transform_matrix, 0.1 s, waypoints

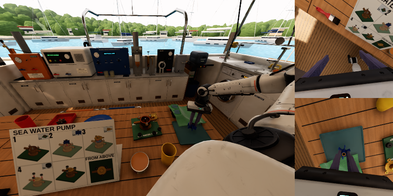R 233 -618 85, 0 0 -100, 87 49 0, 23. L 469 260 310, 0 0 -100, 0 -100 0, 128. Base. Head -46 33. Camera 132 -64 595, 58 -61 -54, -72 -69 0
right matrix: -0.486 0.874 0.003 0.233 0.874 0.486 -0.002 -0.618 -0.003 0.002 -1.000 0.085; gripper: 0.023
left matrix: 1.000 0.001 -0.001 0.469 0.001 -1.000 0.000 0.260 -0.001 0.000 -1.000 0.310; gripper: 0.128
base: 0.000 0.000 0.000
head: -0.804 0.571

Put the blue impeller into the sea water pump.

right matrix: -0.490 0.872 -0.002 0.236 0.872 0.490 0.000 -0.615 0.001 -0.001 -1.000 0.124; gripper: 0.000
left matrix: 1.000 0.001 0.000 0.469 0.001 -1.000 -0.001 0.260 0.000 0.001 -1.000 0.310
head: -0.798 0.570
